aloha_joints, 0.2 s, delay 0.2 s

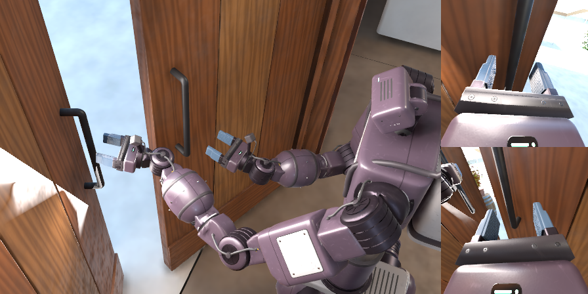R joints 10 3 -37 102 -83 -47 -103, 563 -42 1005, 98 -12 18, -13 -99 2, 64. L joints 45 15 -23 68 -62 -42 -95, 826 183 1101, 95 25 17, 26 -97 1, 64. Torso joints 294. Camera 202 882 2219, 22 -59 -78, -92 -39 3
[0.784, 0.257, -0.399, 1.189, -1.085, -0.740, -1.665, 0.68, 0.172, 0.058, -0.646, 1.782, -1.441, -0.829, -1.795, 0.68, 0.294]

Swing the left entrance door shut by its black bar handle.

[0.911, 0.257, -0.398, 0.963, -1.140, -0.672, -1.537, 0.68, 0.172, 0.057, -0.646, 1.782, -1.441, -0.829, -1.796, 0.68, 0.294]
